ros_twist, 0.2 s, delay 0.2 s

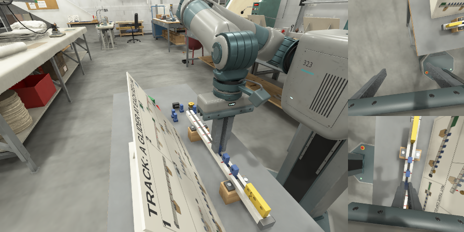R 493 74 81, 0 0 -100, 100 4 0, 11. L 348 493 239, 0 0 -100, 0 -100 0, 128. Base. Camera 686 381 416, -18 -82 -55, -97 23 -3

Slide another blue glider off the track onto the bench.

right_twist: {linear: {x: 0.007, y: -0.134, z: 0.000}, angular: {x: 0.00, y: 0.00, z: 0.00}}
right_gripper: {position: 0.000}
left_twist: {linear: {x: 0.000, y: 0.002, z: -0.001}, angular: {x: 0.00, y: 0.00, z: 0.00}}
left_gripper: {position: 0.128}
cmd_vel: {linear: {x: 0.000, y: 0.000}, angular: {z: 0.00}}
